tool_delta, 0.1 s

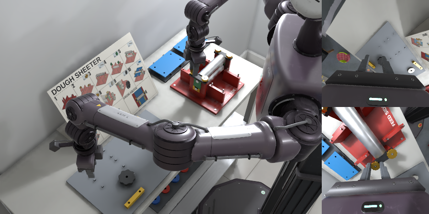R 134 1063 1064, 0 100 0, 28 0 -96, 26. L -221 1020 581, 0 100 0, -2 0 100, 36. Base. Camera 1206, 0 77 63, 100 0 0

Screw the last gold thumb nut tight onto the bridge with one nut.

R500500500500500553474 L500500500500500500500 B500500500
